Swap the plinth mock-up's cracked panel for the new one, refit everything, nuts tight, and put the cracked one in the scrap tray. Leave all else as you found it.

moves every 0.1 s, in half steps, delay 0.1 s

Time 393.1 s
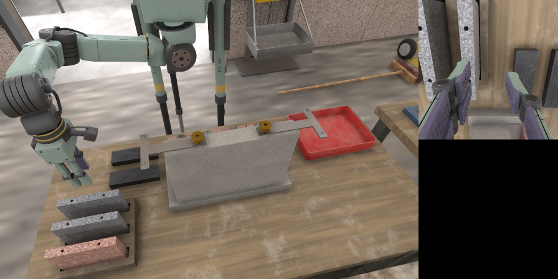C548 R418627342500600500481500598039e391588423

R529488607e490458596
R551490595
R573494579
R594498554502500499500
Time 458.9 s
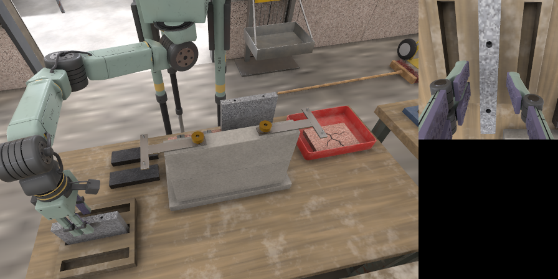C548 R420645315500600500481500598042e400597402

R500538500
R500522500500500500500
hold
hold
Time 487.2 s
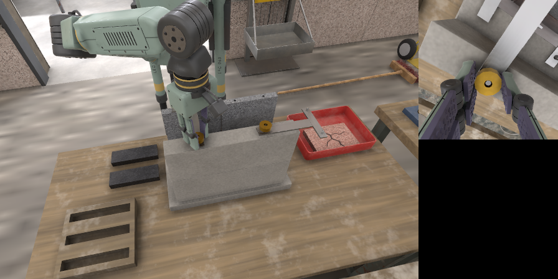C548 R492605347500600500580500559027e420568395

R500500500500612500500e500498500
R500500500500610500500e499502498
R500500500500608500500e501500502
R500500500500610500500e500502500
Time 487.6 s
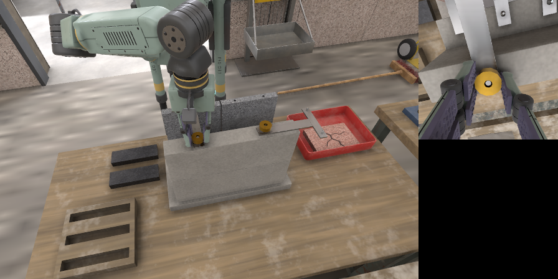C548 R492605347500600500599500486027e419568395

R500500500500608500500e499502498
R500500500500610500500e500498500
R500500500500604500500e501504497
R500500500500586500500e500502500
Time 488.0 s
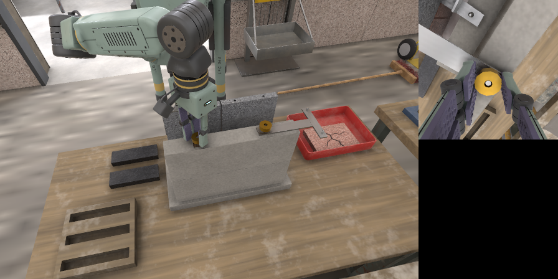C548 R492605347500600500561500421027e419568395

R500500500500562500510
R500500500500534500500
hold
hold
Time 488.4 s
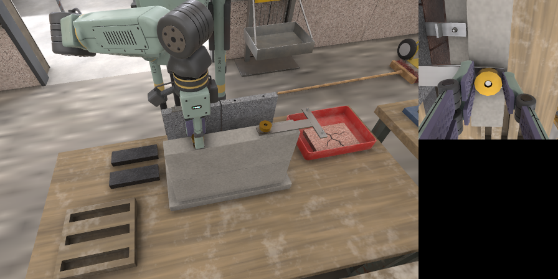C548 R492605347500600500519500402034e420567396

R500500500500492500500
R500500500500456500500
R500500500500416500500e498538474
R500500500500396500500
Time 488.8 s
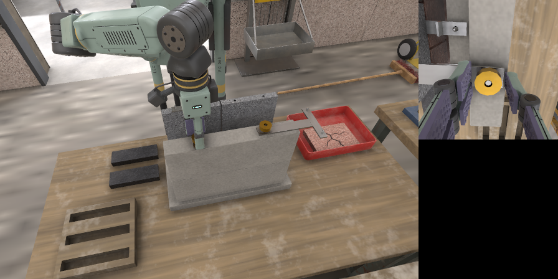C548 R492605348500600500529500404037e419569395

R500502500500392500500
R501502502500390500500e502526483
R500500500500390500500e502516490
R500500500498392501500e501496502
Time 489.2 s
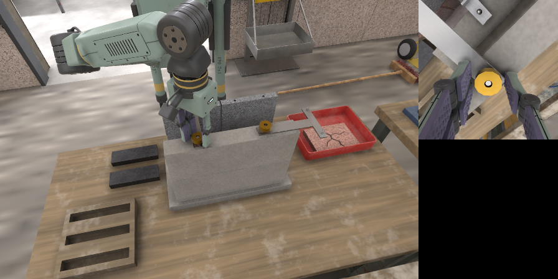C548 R492605348500600500587500451037e419577390

R500500500498392501500
R500500500501392502500e501496502
R500500500501390502500
R500498500500390500500e499496503
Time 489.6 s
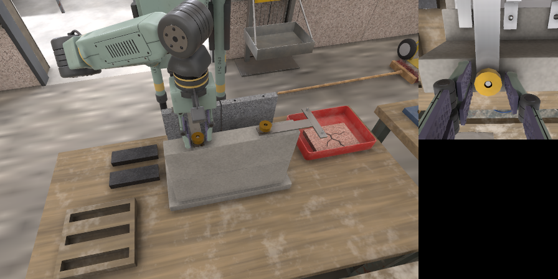C548 R492605348500600500597500526037e420577389

R500500500500392500500e499496503
R500500500500392500500e498492505
R500500500500390500500e500500500
R500500500500390500500e500500500
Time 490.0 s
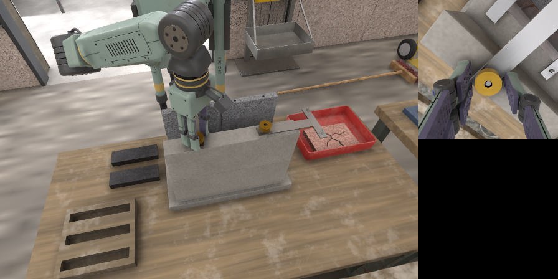C548 R492605348500600500550500586037e420577390

R500500500500388500500e499496503
R500500500500392500500e500500500
R500500500500392500500e500500500
R500500500501390502500e501504497
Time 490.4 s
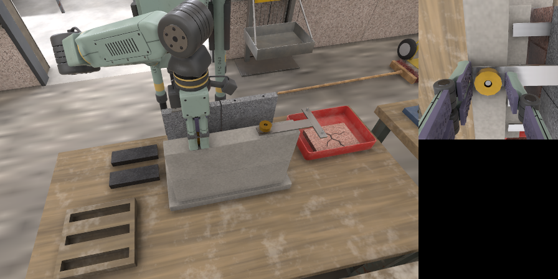C548 R492605348500600500475500597037e419577390

R500500500501392502500e502500499
R500500500500390500500e501504497
R500500500500392500500e499496503
R500500500500390500500e499504498
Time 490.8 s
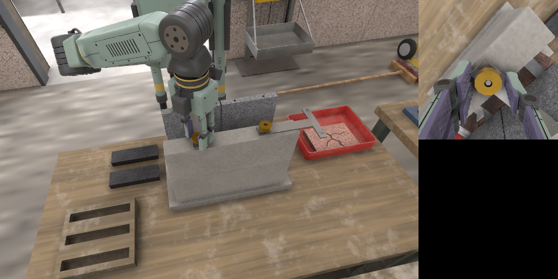C548 R492605348500600500415500552037e420577390

R500500500500390500500e501496502
R500500500500390500500e502506495
R500500500501396502500e502506495
R500500500500414500500e502498499
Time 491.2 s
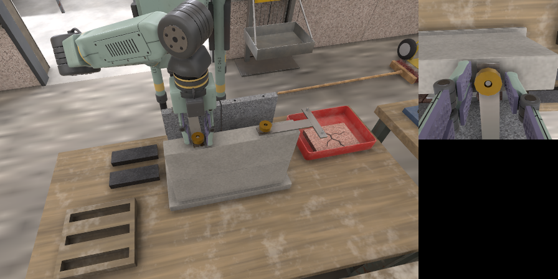C548 R492605348500600500403500477037e419577390

R500502500500438500500
R498500501500468500500
R500500500500488500500
hold
